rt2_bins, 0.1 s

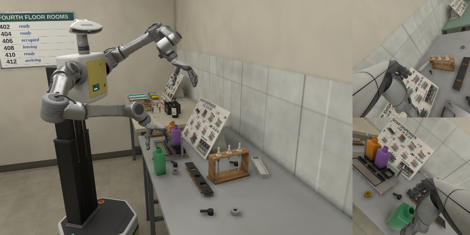R 590 -291 1003, 0 0 -100, 79 61 0, 89, tips 10 -1 134, 25 104 136, 7 103 135, -11 104 132. L 673 -43 1269, 0 0 -100, -100 0 0, 104, tips 9 10 133, 25 -112 135, 6 -113 135, -11 -113 131. Base. Camera 1015 -1531 1550, -24 92 -30, 97 24 -3

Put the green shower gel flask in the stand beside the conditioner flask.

0 128 128 121 128 128 128 40 128 128 128 128 127 128 128 127 128 128 128 128 128 128 128 128 128 128 0 128 128 128 128 128 128 128 128 128 128 128 128 128 128 128
